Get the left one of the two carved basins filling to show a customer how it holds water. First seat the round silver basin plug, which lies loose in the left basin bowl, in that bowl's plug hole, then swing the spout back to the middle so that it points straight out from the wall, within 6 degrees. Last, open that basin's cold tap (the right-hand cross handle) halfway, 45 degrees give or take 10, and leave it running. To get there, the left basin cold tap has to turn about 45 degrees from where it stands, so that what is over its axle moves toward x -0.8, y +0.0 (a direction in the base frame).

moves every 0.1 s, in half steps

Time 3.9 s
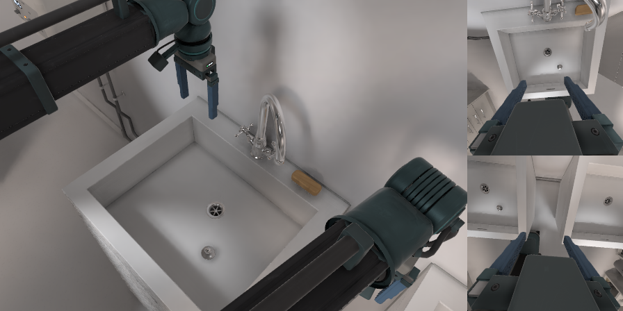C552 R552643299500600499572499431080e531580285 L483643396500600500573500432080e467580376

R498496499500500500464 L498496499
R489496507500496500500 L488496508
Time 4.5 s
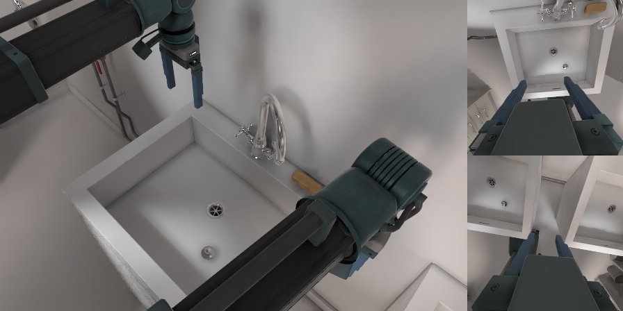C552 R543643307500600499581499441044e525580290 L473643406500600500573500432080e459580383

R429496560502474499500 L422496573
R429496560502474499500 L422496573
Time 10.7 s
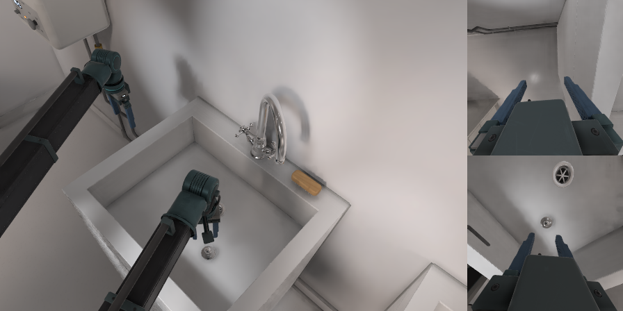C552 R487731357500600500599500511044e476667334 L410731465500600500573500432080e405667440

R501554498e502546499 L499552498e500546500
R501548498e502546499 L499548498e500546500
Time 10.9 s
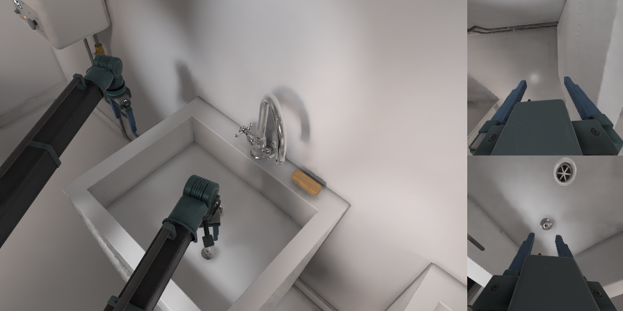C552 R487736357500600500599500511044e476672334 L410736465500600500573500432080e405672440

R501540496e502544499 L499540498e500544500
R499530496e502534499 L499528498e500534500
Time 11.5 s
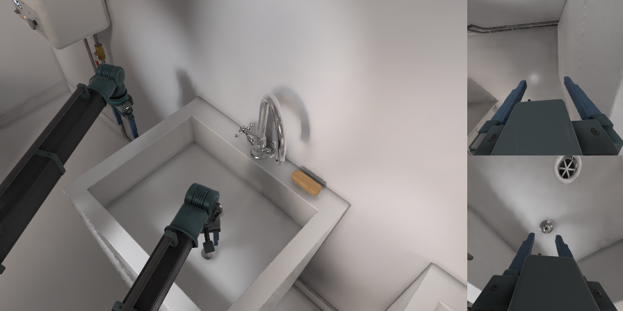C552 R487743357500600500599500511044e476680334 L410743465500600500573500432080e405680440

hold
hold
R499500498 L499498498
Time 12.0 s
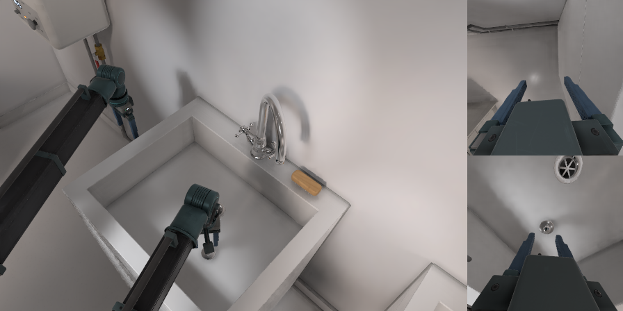C552 R487745357500600500599500511044e476681334 L410745465500600500573500432080e405681440

R501544498e502542501 L499542498e500542500
R501550498e502546501 L499550498e500546500
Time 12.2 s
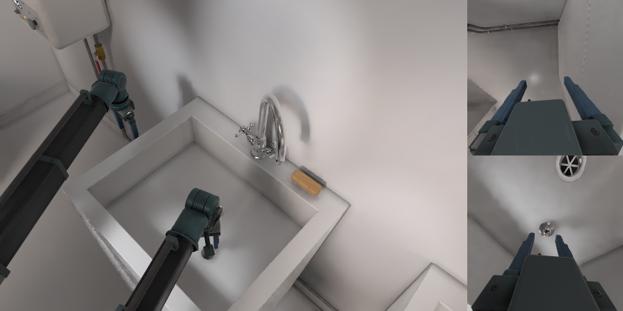C552 R487750357500600500599500511044e476686334 L410750465500600500573500432080e405686440

R499550498e502546501 L499548498e500546500
R499542498e502546501 L499540498e500546500
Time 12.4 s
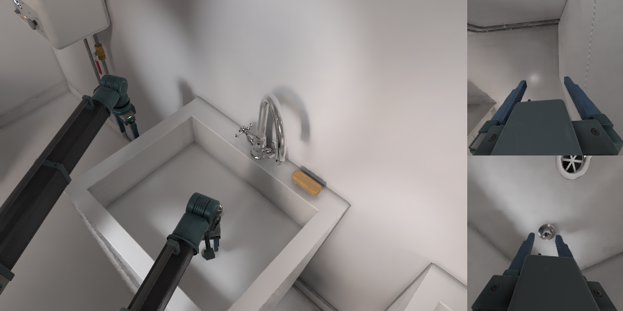C552 R487755357500600500599500511044e476691334 L410755465500600500573500432080e405691440

R499526498e502530501 L499524498e500530500
hold
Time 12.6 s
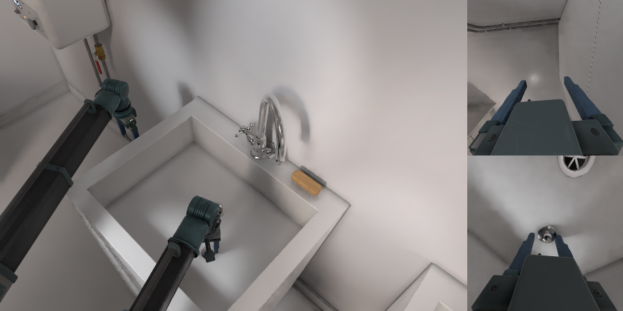C552 R487758357500600500599500511044e476694334 L410758465500600500573500432080e405694440

hold
hold
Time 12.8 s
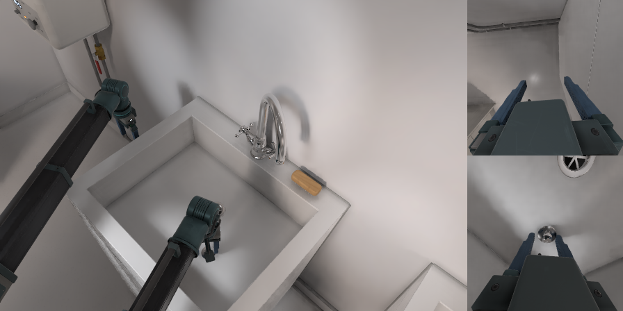C552 R487757357500600500599500511044e476694334 L410757465500600500573500432080e405694440

hold
R504496501 L501496498
R507496502501498502460
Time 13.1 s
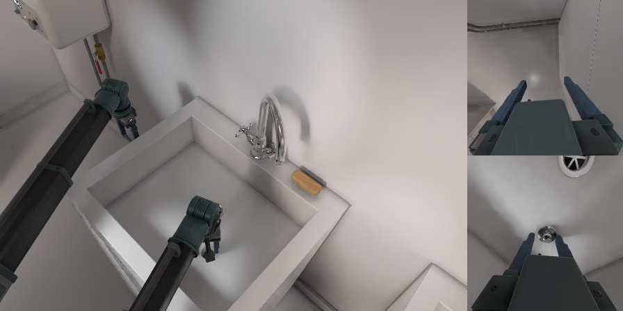C552 R487757357500600500599500511044e476694334 L410757465500600500573500432080e405694440

R507496502501498502460
R502496499500500500460
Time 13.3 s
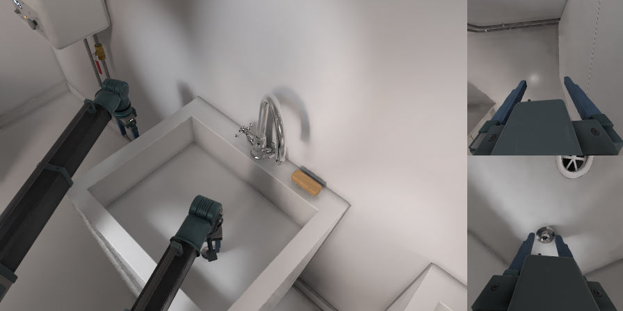C552 R488757357499600500599501512042e477694334 L410758465500600500573500432080e405694440

R499496498500500500460
R499496498500500500473
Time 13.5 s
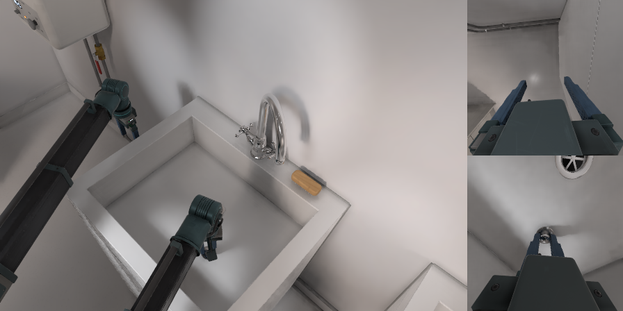C552 R488757357500600500599500512020e477694334 L410758465500600500573500432080e405694440

hold
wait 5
L499494498
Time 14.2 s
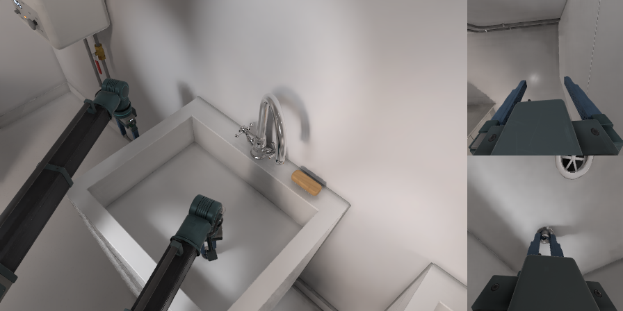C552 R488757357500600500599500512019e477694335 L410758465500600500573500432080e405694440

R499488498e499492498 L499486498e500492500
R499476498e499480498 L499474498e500480500
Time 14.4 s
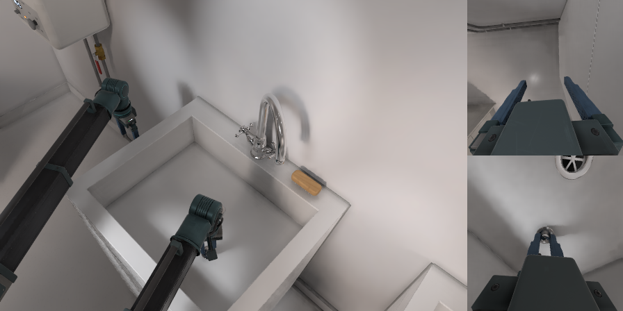C552 R488756357500600500599500512019e477694334 L410757465500600500573500432080e405694440

R499470498e500474500 L499468498e500474500
R501478498e502482499 L499478498e500482500
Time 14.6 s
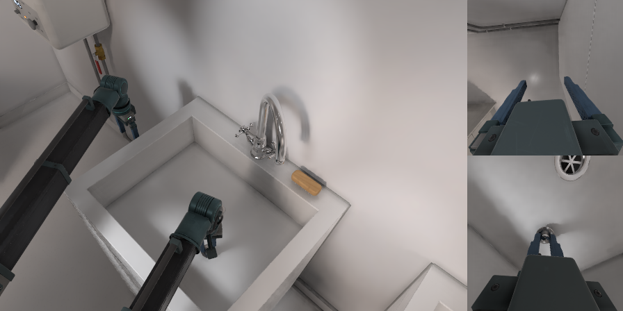C552 R488754357500600500599500512019e477691335 L410754465500600500573500432080e405691440

hold
hold
hold
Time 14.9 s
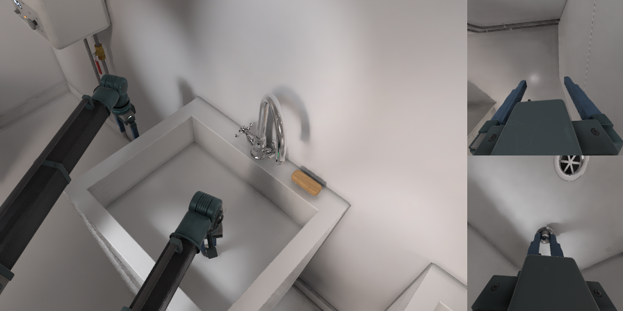C552 R488753357500600500599500512019e477690334 L410754465500600500573500432080e405690440

R499496498
hold
R501496510
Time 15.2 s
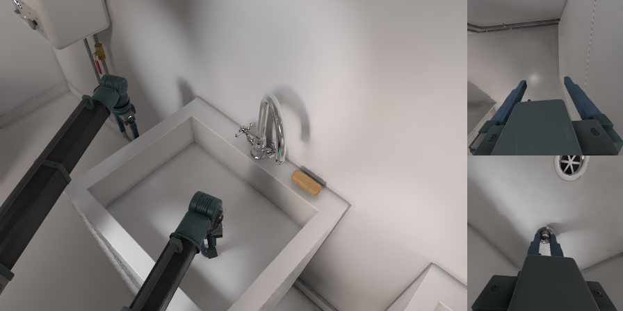C552 R488753358500600500599500512019e477690334 L410754465500600500573500432080e405690440

R503496528
R506496552
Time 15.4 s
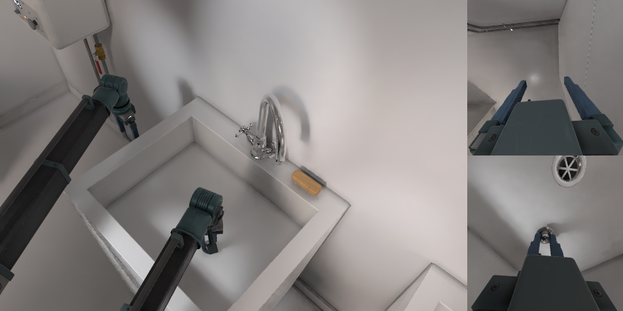C552 R488753362500600500599500512019e478690337 L410754465500600500573500432080e405690440

R509496570502500499500
R510496582
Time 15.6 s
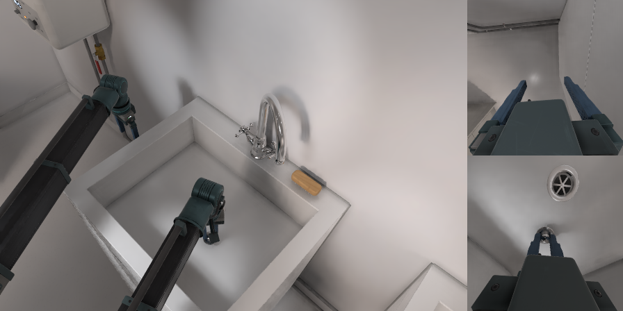C552 R489753370500600500599500512019e479690344 L410754465500600500573500432080e405690440

R511496586
R511496586
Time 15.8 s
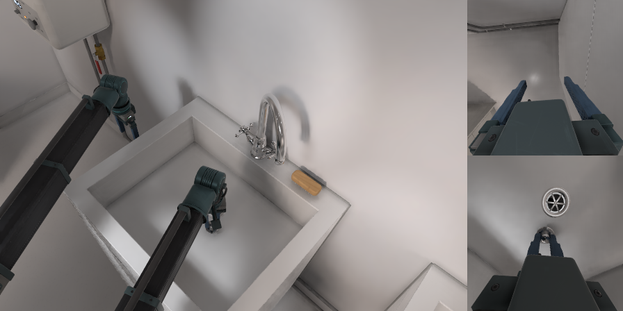C552 R490753379500600500599500512019e480690353 L410754465500600500573500432080e405690440

R510496584
R507496573
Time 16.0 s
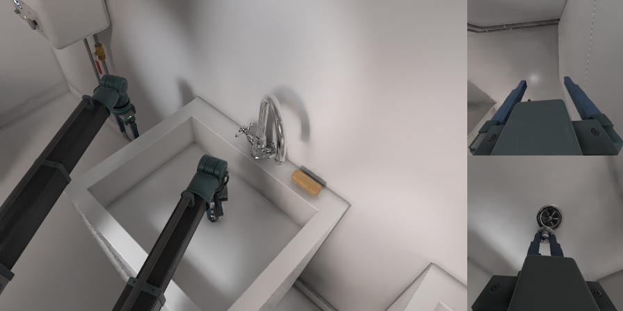C552 R491753388500600500599500512019e482690362 L410754465500600500573500432080e405690440

R507496556
R505494534
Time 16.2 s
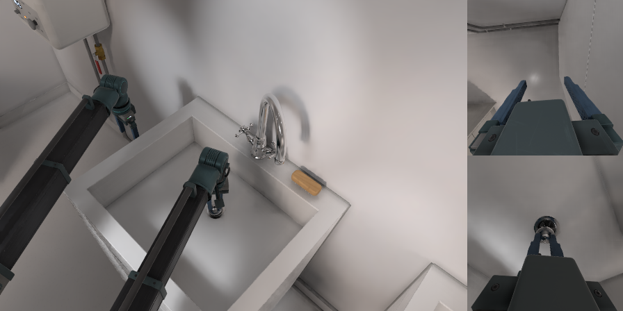C552 R492753393500600500599500512019e482690369 L410754465500600500573500432080e405690440

R502494516
hold
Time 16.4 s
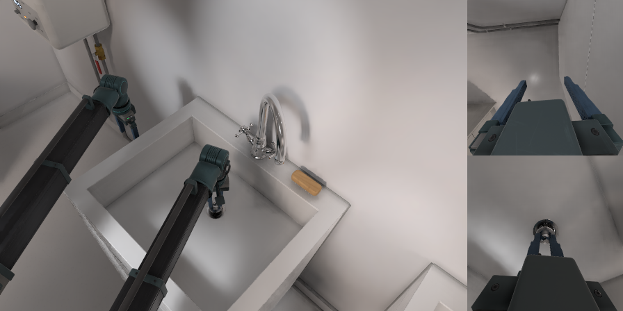C552 R492753395500600500599500512019e483690371 L410754465500600500573500432080e405690440

hold
R502496501
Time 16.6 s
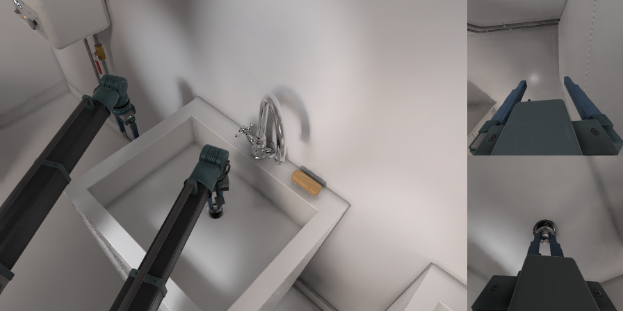C552 R492753395500600500599500512019e483690371 L410754465500600500573500432080e405690440

R503496503
R503496503
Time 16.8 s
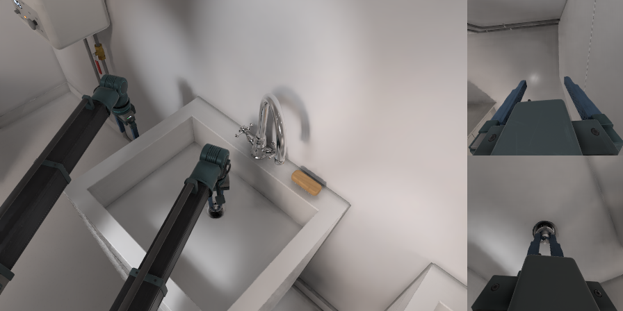C552 R492754396500600500599500512019e483690371 L410754465500600500573500432080e405690440

hold
hold
hold
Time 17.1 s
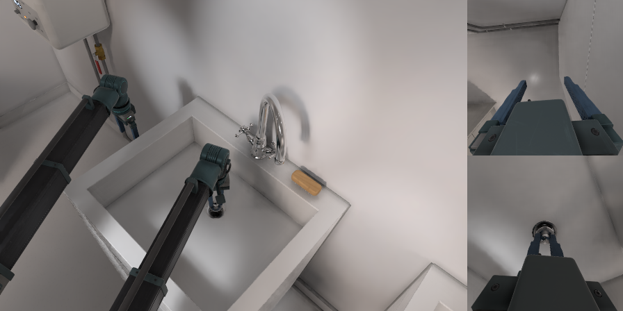C552 R493753396500600500599500512019e483690372 L410754465500600500573500432080e405690440

R499500498 L499500498
R499512498e498516501 L499512498e500516500
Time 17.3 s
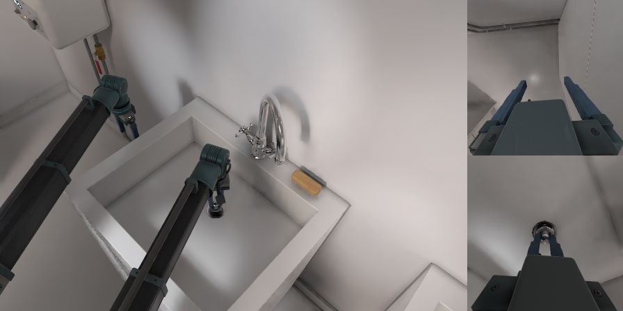C552 R492754396500600500599500512019e483691372 L410754465500600500573500432080e405691440

R499524498e498528501 L499524498e500528500
R499526498e498532501 L501526498e500532500
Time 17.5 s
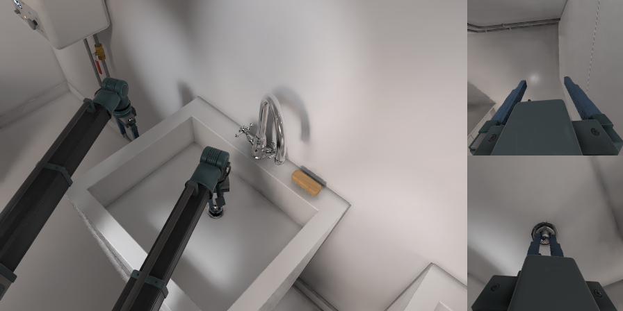C552 R492758396500600500599500512019e483693372 L410758465500600500573500432080e405693440

R499516498e500522500 L501516498e500522500
R501504502502500499500
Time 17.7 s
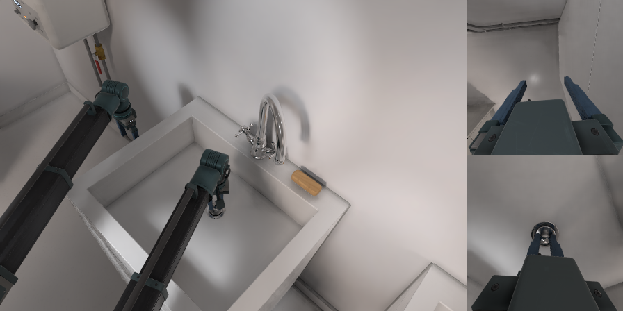C552 R492759395500600500599500512019e483696372 L410759464500600500573500432080e405696440

hold
hold
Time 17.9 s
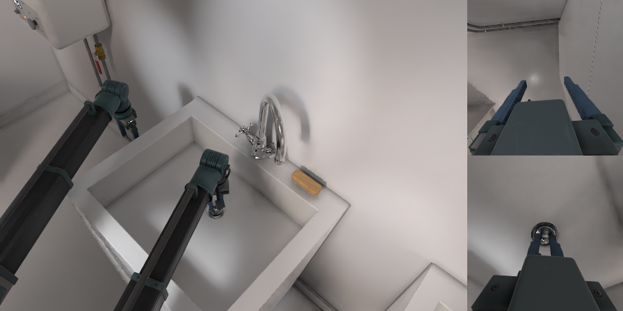C552 R492759395500600500599500512019e483696372 L410759464500600500573500432080e405696440

hold
R501500504500500500525
hold
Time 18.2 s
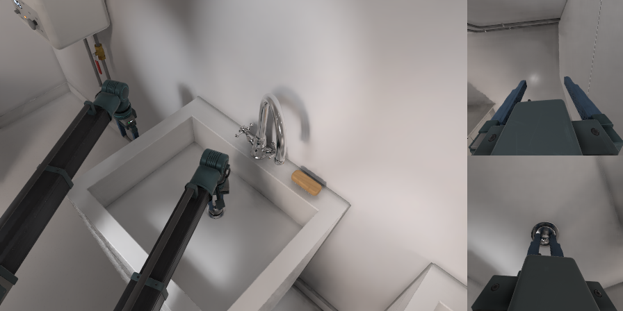C552 R492759395500600500599500512020e483696372 L410759464500600500573500432080e405696440

hold
R500498500
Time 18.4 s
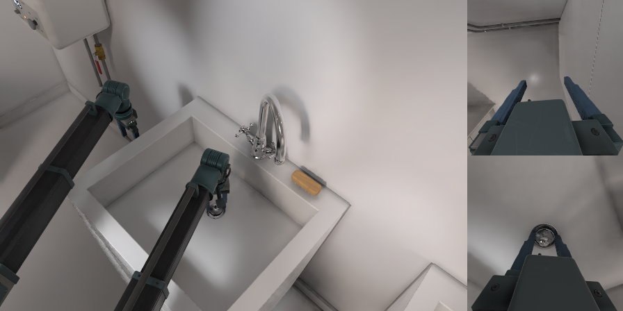C552 R493760396500600500599500512044e483696372 L411760465500600500573500432080e405696440

hold
hold
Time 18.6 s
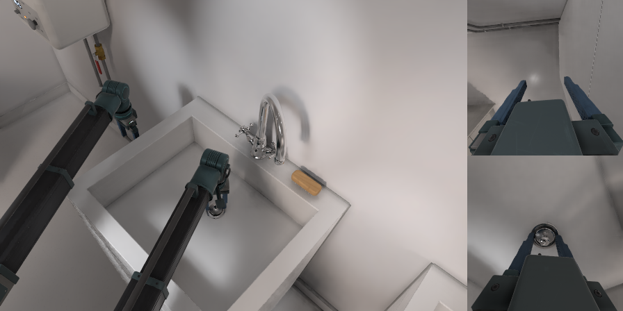C552 R492759396500600500599500512044e483696372 L411759465500600500573500432080e405696440

hold
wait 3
R499490498 L499490498
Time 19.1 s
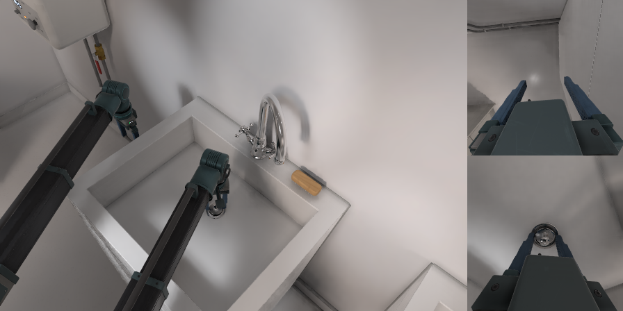C552 R492759396500600500599500512044e483696372 L410759465500600500573500432080e405696440

R499478498e500482500 L499476498e500482500
R499460498e500466500 L499458498e500466500
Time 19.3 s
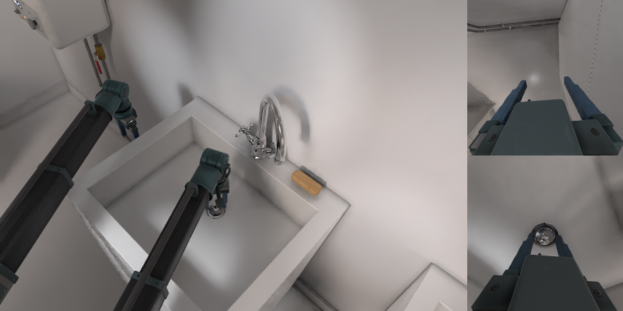C552 R492758396500600500599500512044e483695372 L410758465500600500573500432080e405695440

R499444498e502456499 L499444498e500456500
R499436498e502452499 L499436498e500452500
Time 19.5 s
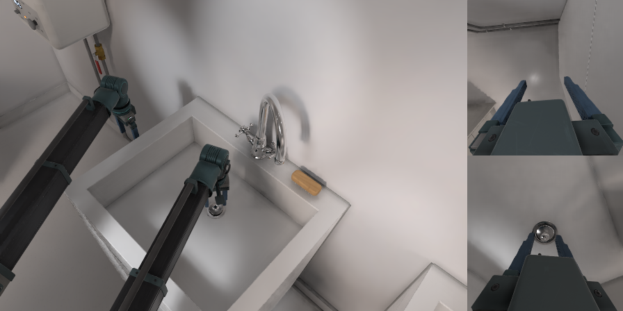C552 R492753396500600500599500512044e483690372 L410753465500600500573500432080e405690440

R501436498e502454499 L499436498e500454500
R501438498e502454499 L499436498e500454500
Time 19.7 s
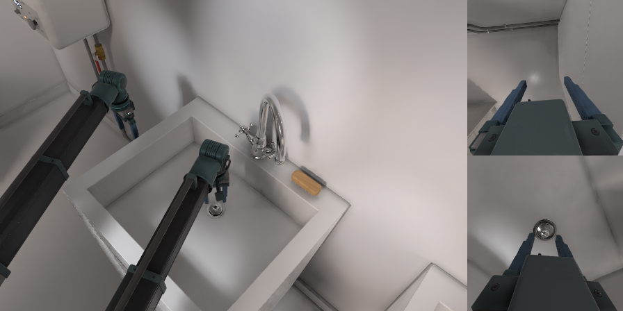C552 R492748396500600500599500512044e483685372 L410748465500600500573500432080e405685440

R499444498e500454500 L501444498e500454500
R499460498e500464500 L501458498e500464500
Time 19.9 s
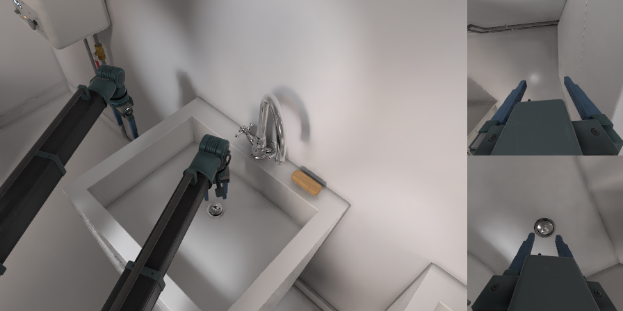C552 R492743396500600500599500512044e483680372 L410743465500600500573500432080e405680440

hold
L499494498
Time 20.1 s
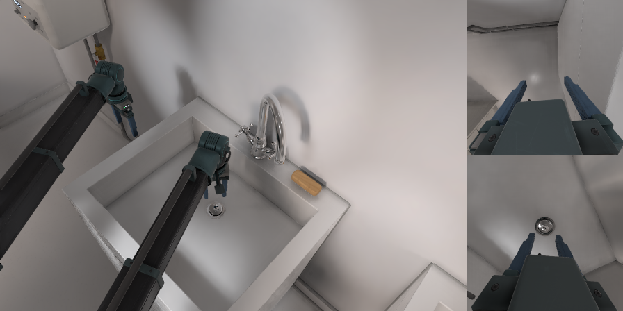C552 R492741396500600500599500512044e483678372 L410741465500600500573500432080e405678440

hold
hold
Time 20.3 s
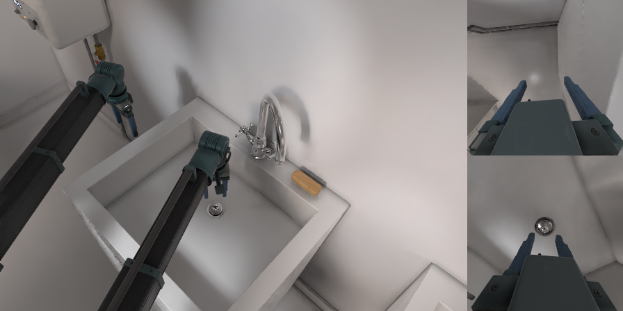C552 R492741396500600500599500512044e483678372 L410741465500600500573500432080e405678440

hold
R499498498 L499498498
R499510498e500516500 L499510498e500516500
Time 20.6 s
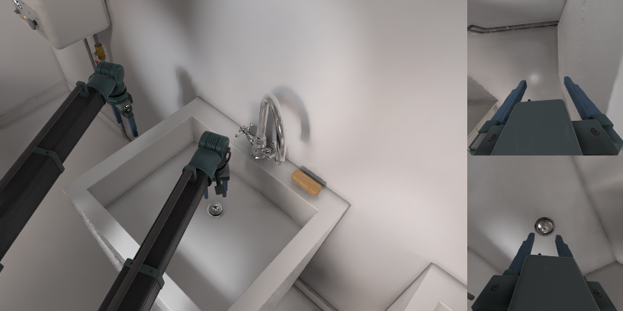C552 R492742396500600500599500512044e483678372 L410742465500600500573500432080e405678440

R499528498e500532500 L499528498e500532500
R499544498e502544499 L501542498e500544500
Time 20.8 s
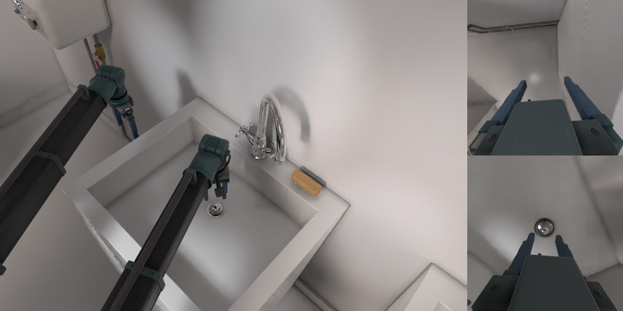C552 R492745396500600500599500512044e483681372 L410746465500600500573500432080e405681440

R501552498e502548499 L501552498e500548500
R501554498e502546499 L501552498e500546500
